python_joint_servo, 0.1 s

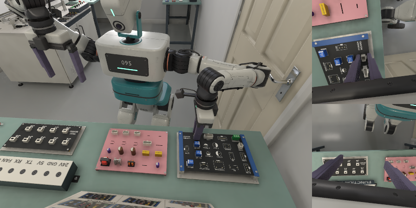R joints 155 36 -114 101 -38 100 -122, 334 -165 241, 0 0 -100, 0 100 0, 128. L joints 97 80 -75 124 -77 107 -34, 335 353 48, 0 0 -100, -98 -17 0, 21. Torso joints 197. Base. Camera 753 302 583, -70 -19 -69, -25 97 -1
right.servo_j([2.699, 0.627, -1.987, 1.763, -0.662, 1.738, -2.123])
right.gripper.move(0.128)
left.servo_j([1.689, 1.400, -1.314, 2.160, -1.342, 1.864, -0.599])
left.gripper.move(0.021)
torso.move(0.197)
base.move(0.000, 0.000, 0.000)

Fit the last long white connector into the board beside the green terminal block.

left.servo_j([1.699, 1.394, -1.304, 2.152, -1.330, 1.881, -0.596])
left.gripper.move(0.029)
